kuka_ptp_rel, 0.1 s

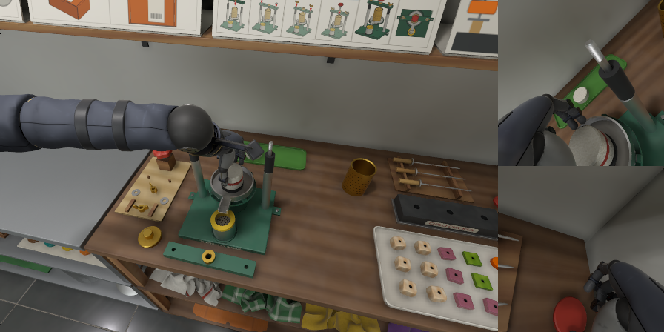R joints 77 64 -97 49 -100 38 -150, 596 -667 33, 0 0 -100, 81 -58 0, 36, tips 15 12 112, 15 82 112, 6 43 74, -10 40 66, -22 39 60. L joints 95 42 -100 120 55 -68 72, 511 95 145, 0 1 -100, -97 26 0, 62, tips 15 -8 124, 24 -85 125, 6 -85 125, -10 -41 64, -22 -40 58. Torso joints 640. Base. Camera 130 9 571, 68 8 -73, 11 -99 0

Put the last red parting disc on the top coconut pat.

R: PTP_REL {A1 -1.17, A2 -0.53, A3 0.13, A4 -1.08, A5 0.74, A6 -1.04, A7 -0.55}
R: GRIP(35.8)
L: PTP_REL {A1 0.78, A2 0.03, A3 0.64, A4 0.05, A5 1.26, A6 -0.57, A7 -0.52}
L: GRIP(61.8)
